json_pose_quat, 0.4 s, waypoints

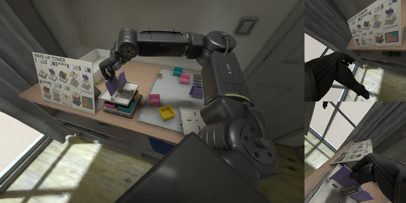R 544 -133 237, 11 8 -99, 81 56 14, 0, tips 13 34 104, 20 44 106, 5 45 105, -9 36 47, -18 35 43. L 503 264 248, 0 0 -100, -100 0 0, 81, tips 13 10 103, 18 -89 104, 3 -90 105, -11 -90 102, -24 -88 86. Base. Head -38 49. Camera 115 -48 527, 52 -40 -76, -61 -79 0
{"right": {"position": [0.544, -0.133, 0.237], "rotation": [0.031, 0.463, 0.884, 0.063], "gripper": 0.000, "thumb": [0.013, 0.034, 0.104], "index": [0.020, 0.044, 0.106], "middle": [0.005, 0.045, 0.105], "ring": [-0.009, 0.036, 0.047], "little": [-0.018, 0.035, 0.043]}, "left": {"position": [0.503, 0.264, 0.248], "rotation": [0.001, 0.707, -0.707, -0.001], "gripper": 0.081, "thumb": [0.013, 0.010, 0.103], "index": [0.018, -0.089, 0.104], "middle": [0.003, -0.090, 0.105], "ring": [-0.011, -0.090, 0.102], "little": [-0.024, -0.088, 0.086]}, "base": [0.000, 0.000, 0.000], "head": [-0.662, 0.854]}

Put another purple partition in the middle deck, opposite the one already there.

{"right": {"position": [0.544, -0.133, 0.223], "thumb": [0.022, 0.075, 0.075], "index": [0.012, 0.017, 0.089], "middle": [0.003, 0.022, 0.089], "ring": [-0.009, 0.036, 0.046]}, "left": {"position": [0.504, 0.264, 0.247], "rotation": [0.000, 0.707, -0.707, -0.002]}, "head": [-0.660, 0.853]}
